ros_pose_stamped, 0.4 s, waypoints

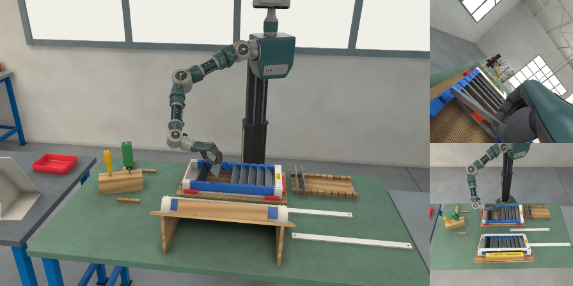R 432 -392 108, 33 45 -83, 19 83 52, 0, tips 15 33 124, 19 45 118, 5 45 116, -13 68 122, -28 70 109. Base. Camera 1876 -787 926, -87 23 -43, 26 97 0
pose: {position: {x: 0.4321, y: -0.3920, z: 0.1080}, orientation: {x: 0.138, y: 0.947, z: 0.256, w: 0.134}}
gripper: {position: 0.0000}
thumb: {thumb_x: 0.0155, thumb_y: 0.0326, thumb_z: 0.1244}
index: {index_x: 0.0189, index_y: 0.0446, index_z: 0.1178}
middle: {middle_x: 0.0051, middle_y: 0.0451, middle_z: 0.1165}
ring: {ring_x: -0.0126, ring_y: 0.0679, ring_z: 0.1215}
little: {little_x: -0.0278, little_y: 0.0698, little_z: 0.1091}
base: {forward: 0.0000, left: 0.0000, turn_left: 0.000}

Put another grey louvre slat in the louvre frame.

pose: {position: {x: 0.4358, y: -0.3842, z: 0.0981}, orientation: {x: 0.178, y: 0.942, z: 0.264, w: 0.106}}
gripper: {position: 0.0006}
thumb: {thumb_x: 0.0179, thumb_y: 0.0500, thumb_z: 0.1187}
index: {index_x: 0.0201, index_y: 0.0371, index_z: 0.1133}
middle: {middle_x: 0.0050, middle_y: 0.0410, middle_z: 0.1133}
little: {little_x: -0.0277, little_y: 0.0697, little_z: 0.1090}
